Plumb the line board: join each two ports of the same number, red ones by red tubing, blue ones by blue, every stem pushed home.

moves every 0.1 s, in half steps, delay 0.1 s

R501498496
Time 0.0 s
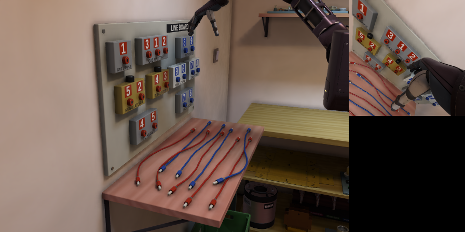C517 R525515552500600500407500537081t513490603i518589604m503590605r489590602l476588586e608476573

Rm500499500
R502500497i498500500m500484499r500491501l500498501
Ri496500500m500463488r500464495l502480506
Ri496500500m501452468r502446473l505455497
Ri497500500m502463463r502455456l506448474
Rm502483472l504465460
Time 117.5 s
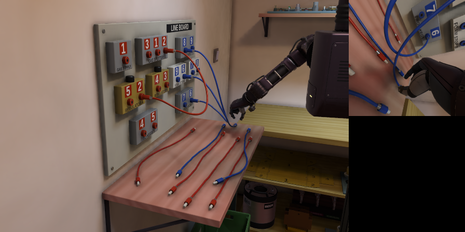C517 R574617619516589542411495545012t512522605i513556605m505537562r492533556l482533550e637531587

R496512495508490491500
hold
hold
hold
R511502519487500501500
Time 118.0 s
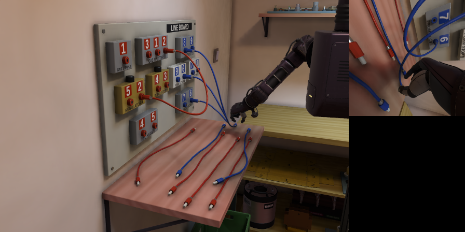C517 R575620618519585550407500537012t512522605i513556605m505537562r492533556l482533550e633532588

R526506544474502502500
R546508561468502505500
R555510563468502505500
R544504546477502506500
R521500530487500506500
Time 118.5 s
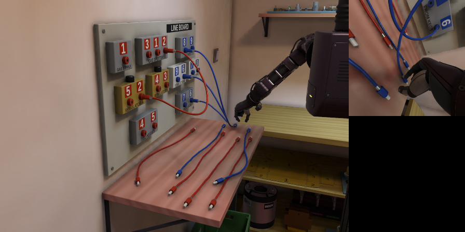C517 R583622628518593531407505537012t512522605i513556605m505537562r492533556l482533550e638530587

R486500532502500504500
R458504542514502500500
R452512540523502498500
R463518526524500497500
R479512510517500499500
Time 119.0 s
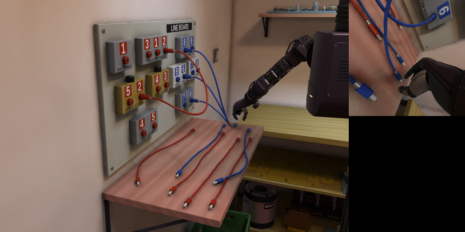C517 R580624639516593533408502538012t512522605i513556605m505537562r492533556l482533550e631532589

hold
hold
hold
R492512497
R484526494500498500500
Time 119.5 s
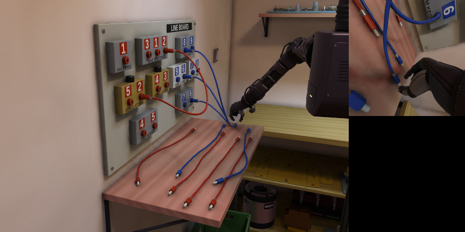C517 R577625640516590540408500538012t512522605i513556605m505537562r492533556l482533550e627534589

R484530494
R492524494501498498500
R496514495
hold
hold
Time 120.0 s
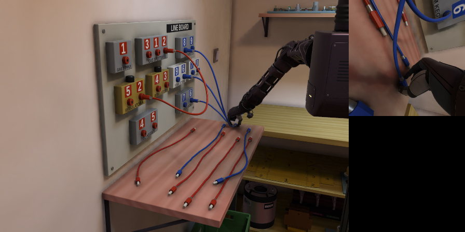C517 R575632640516590541407500537012t512522605i513556605m505537562r492533556l482533550e621538589

hold
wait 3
R498496499
hold
hold
hold
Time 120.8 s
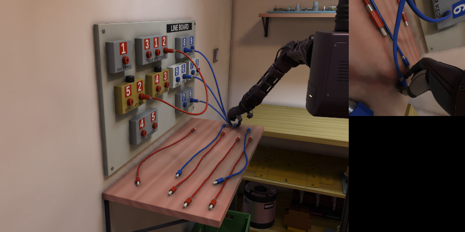C517 R575632640516590541407500537012t512522605i513556605m505537562r492533556l482533550e621538589

Rt500506500i500495500
R498500496
Rt500506500i500495500
Rt500505500i500495500
Rt500502499i500498499
Rt501510496i502489496m500500499r500500499l501500499
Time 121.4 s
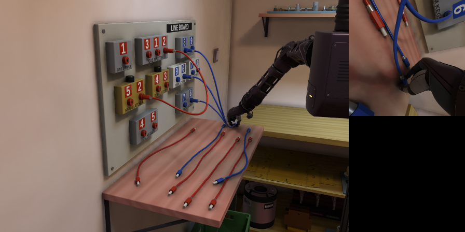C517 R575632640516590541407500537005t512527605i513552606m505537562r492533556l482533550e621538589

Rt502519492i503481492m500500497r500500497l501500498
Rt503525489i504477489
Rm500500497l501500498
Rm500500497r500500498l501500498
Rr500500498
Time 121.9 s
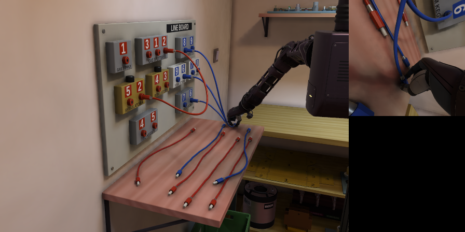C517 R575632640516590541407500537002t512529604i515550605m505537559r492533553l483533548e621538589

Ri503477489m500500497r500500498l500500498
hold
Rt506522491m500500498r500500498l500500498
Rt507523490m500500498r500500498
hold
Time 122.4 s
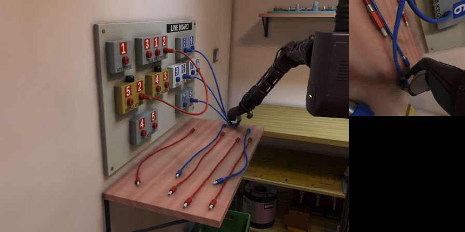C517 R575632640516590541407500537002t511529604i513550605m505537556r492533550l482533545e621538589

Rm500500498r500501498l500501499
hold
hold
hold
R509480494501500498500t503523490m500501499r500501499l500501499
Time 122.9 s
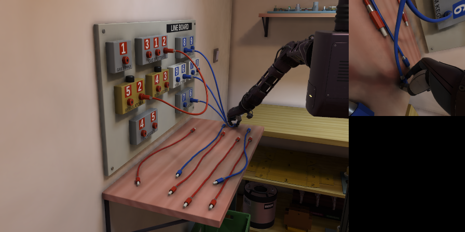C517 R575632640516590541407500537002t513529604i513550605m506537553r492534548l482534544e621538589

R519460489502498497500
R531438482507494493500
R540426476511492488500
R545416472512488482500r499501499
R543410471514484478500
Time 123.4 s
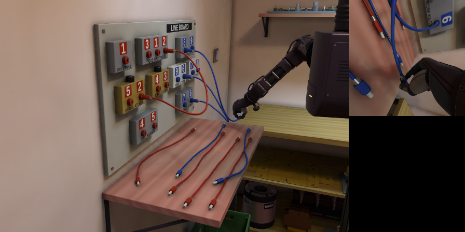C517 R582619636520586546406504533003t513529604i513550605m506538553r492535547l482535543e634531588

R527402477517480475500
R505398489516478472500
R477404502515476469500
R455410511517472468500
R437416518518468466500
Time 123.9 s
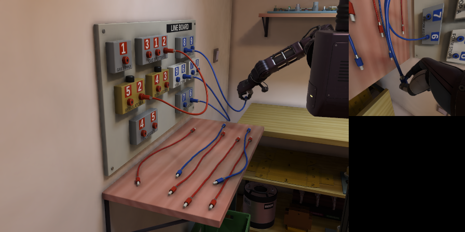C517 R584593634529573562404523517003t513529604i513550605m506538553r491536547l482535543e647521584

R431422521517464463500
R428430522518460462500
R425438522518458462500
R427448523517456463500
R431458521514454464500
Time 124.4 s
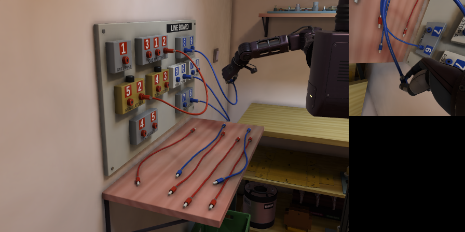C517 R566575641525553581415552491003t513529604i513550605m506538553r491536547l482535543e637523587

R435466522513452466500
R436470520514450468500
R441474521515450469500
R443480520514450471500
R449486519512454474500
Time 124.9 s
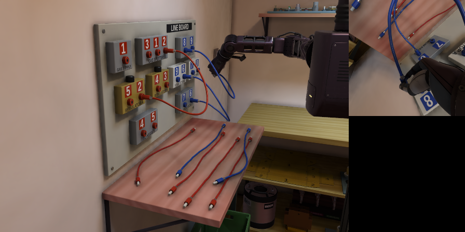C517 R549567647500539592443576468003t513529604i513550605m506538553r491536547l482535543e622530590

R456490516512458479500t502523490r500501500
R465494513508466484500
R472496510507478490500
R483498503503490495500
hold
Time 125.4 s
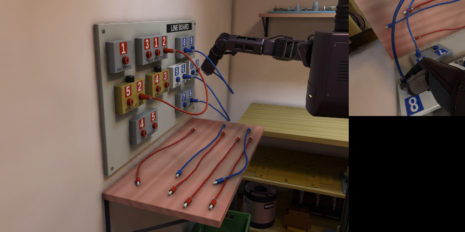C517 R538565651479534591466585460003t513529604i513550605m506538553r491536547l482535543e612533590

hold
R502498497502500501500
hold
hold
hold
R500498500494490487500e481494499
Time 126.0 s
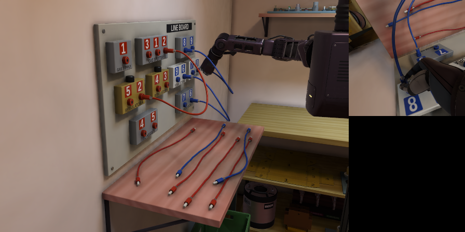C517 R538565651478534592466585460003t513529604i513550605m506538553r491536547l482535543e611533590

R501498503489482473500
R498498503491486477500
R496500499497494491500
R494498498
R493498500
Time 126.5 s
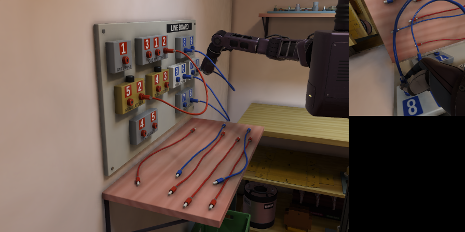C517 R537565652475542587482587453003t513529604i513550605m506538553r491536547l482535543e605532589

R492498502
R492498502
R494498498
hold
hold
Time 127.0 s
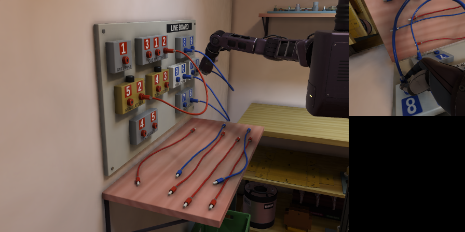C517 R536565653475542587482586453003t513529604i513550605m506538553r491536547l482535543e602533589

R494498501499498497500
R489498502497496493500
R483498503496494492500
R481498504497494493500
R484500502499496494500
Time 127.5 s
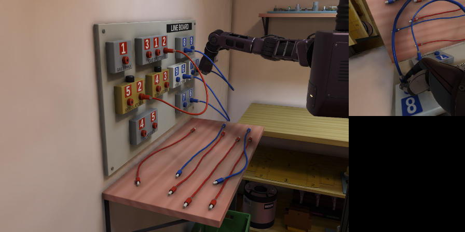C517 R535565654475545586486586451003t514529604i513550605m506538553r491536547l482535543e598532588

hold
R491500499t500523490
hold
hold
R497500498504504508500t499517494i503482493
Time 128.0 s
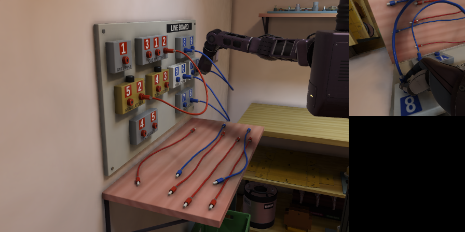C517 R534565654475546585489586450003t514529604i513550605m506538553r491536547l482535543e595532587

R501500496507508514500t500506498i501494498
Rt500499500i500501500
R501498496501502506500t501498500i500503500
R506498492i500502500
R517500489
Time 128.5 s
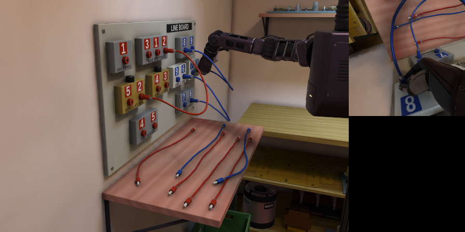C517 R534565654475542587481586453006t514526604i513553605m506538553r491536547l482535543e600533588

R526500486
R530500487i500499500
R521500490
Rt500499500m500500502r500500501l500500501
Rt499499500i499501500m500498504r500500503l500499503
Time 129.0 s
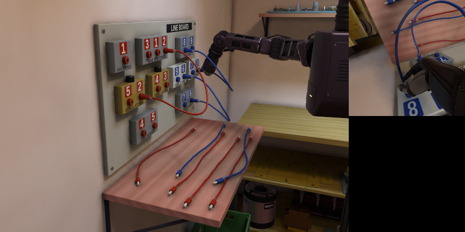C517 R539565652475541587481586453006t514526604i513552605m506538552r491536547l482535543e608533590

Ri500501500m500498506r500499503
Rt499504500i500496500m500499508r500498508l501498506
R501498496i500496500r500498506
Ri500496500
Rt500504500i501495500
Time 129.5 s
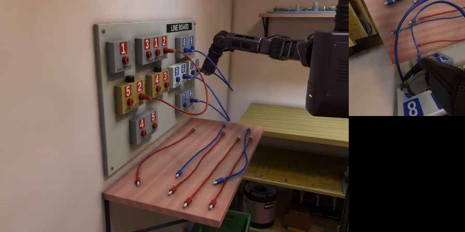C517 R539566651475542587481586453002t513528604i513550605m506536561r491534555l482533549e608533590

hold
Rt500502500i500498500
Rt501510497i502489496r500500499l500500499
Rt502520492i504480491m500500497r500500497l500500498
Rt503527488i505473486l501500498
Rl501500498
Rt503525488m500500497r500500498l501501498
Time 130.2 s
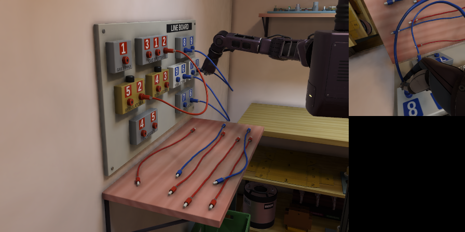C517 R539566651475542587481586453000t513531604i513547605m506537560r491534553l482533548e608533589

Rt503525488r500500498
R497500501m500500497r500500498l500500498
R488500504i505473486m500500497r500500498l500500498
R479500506
R470502509m500500498r500501498l500500498
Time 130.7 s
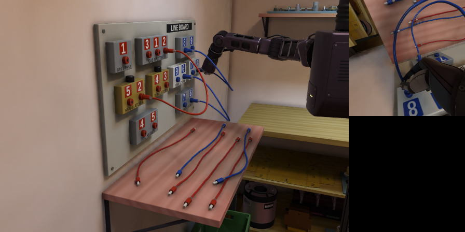C517 R539565652475542587481586453000t514532604i514547606m506537555r492534550l482533545e607533589

R465504510
Rm500501498r500501498l500501499
R470506509
hold
hold
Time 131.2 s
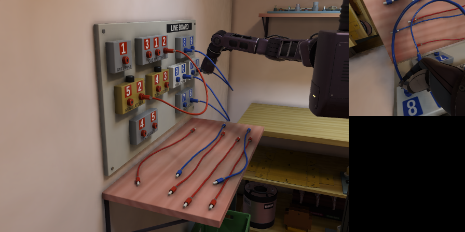C517 R538565652476542588481586453000t517532604i514547606m506538553r492535548l482534544e602533588

R470504509
R467502510
hold
hold
R464502507
R461500508
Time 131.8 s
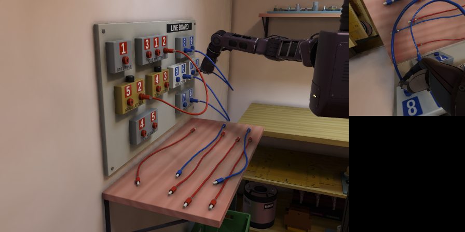C517 R538565652477543587482586453000t518532604i515547606m506538553r492535548l482534544e601533588

hold
Rt498520492i503479490r500501499l500501499
Rt497514495i502484494m500500501r500501500l500501500
Rt496508497i501490496m500499502r500500501l500500501
R476504508m500499504r500499503l501499503
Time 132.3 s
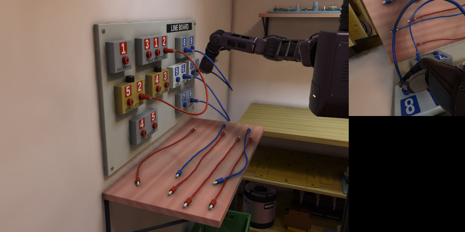C517 R536565652476542587482586453000t518532604i516547606m506538553r492536547l482535543e599533588

R491506506
R498504503t494508498i497490497r500499502
R503502499
R506500494t497510497i500488496m500500501r500500501l500500501
R505500496
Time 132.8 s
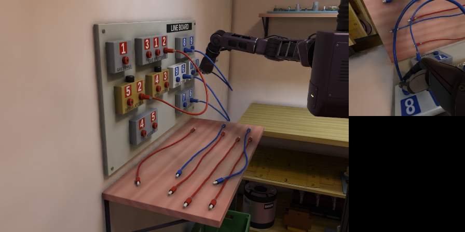C517 R536565652475542587481586453000t516531605i514547606m506537557r492534551l482534546e603533589

Rt499513496i502486495
Rt500514495i503486494r500500499l500500499
Rt500515495i503484494m500500499
Rt500516494i502484493
Rt499510496i500490495m500500501r500500501l500500501
Rt498500499i499501499m500500504l500499503
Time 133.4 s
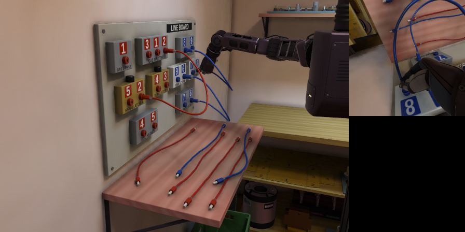C517 R537565651475542587481586453000t515531605i515547606m506537557r492535550l482534546e605533589

R501498498t499492500i499509500m500500502
Rt499491500i499510500m500500502r500500502l501499503
Rt499491500i498510500m500500503
Rt500496500i500504500m500500502
R501498496t500499500i500501500m499500502r500500502l500500501
